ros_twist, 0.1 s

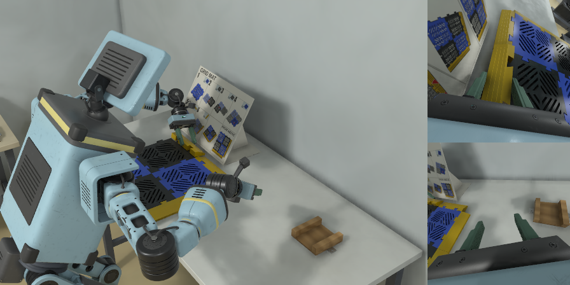R 466 -373 989, 74 35 -57, 43 -90 0, 66. L 580 219 839, -15 -73 -67, -98 0 22, 52. Base. Camera -352 -1472 1978, 46 73 -51, 84 -54 -3

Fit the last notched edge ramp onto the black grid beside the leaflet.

right_twist: {linear: {x: 0.000, y: 0.000, z: 0.000}, angular: {x: 0.00, y: 0.00, z: 0.00}}
right_gripper: {position: 0.066}
left_twist: {linear: {x: -0.009, y: -0.006, z: 0.010}, angular: {x: 0.03, y: -0.19, z: 0.00}}
left_gripper: {position: 0.046}
cmd_vel: {linear: {x: 0.000, y: 0.000}, angular: {z: 0.00}}
